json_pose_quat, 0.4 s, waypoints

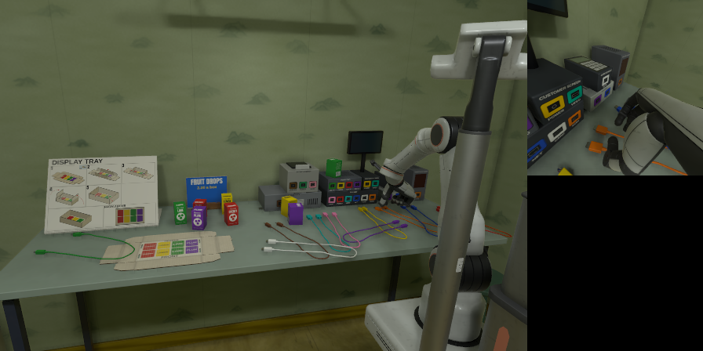R 693 -209 852, 41 6 -91, 24 -97 5, 14, tips 24 41 155, 25 92 156, 9 62 106, -14 57 94, -30 56 85. Base. Camera -563 670 1391, 94 -21 -27, -21 -98 1
{"arm": {"position": [0.693, -0.209, 0.852], "rotation": [0.003, -0.969, -0.121, -0.214], "gripper": 0.014, "thumb": [0.024, 0.041, 0.155], "index": [0.025, 0.092, 0.156], "middle": [0.009, 0.062, 0.106], "ring": [-0.014, 0.057, 0.094], "little": [-0.030, 0.056, 0.085]}, "base": [0.000, 0.000, 0.000]}

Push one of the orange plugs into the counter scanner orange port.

{"arm": {"position": [0.709, -0.212, 0.847], "rotation": [0.000, -0.968, -0.130, -0.216], "thumb": [0.024, 0.041, 0.154], "index": [0.024, 0.092, 0.156], "middle": [0.009, 0.061, 0.105]}}
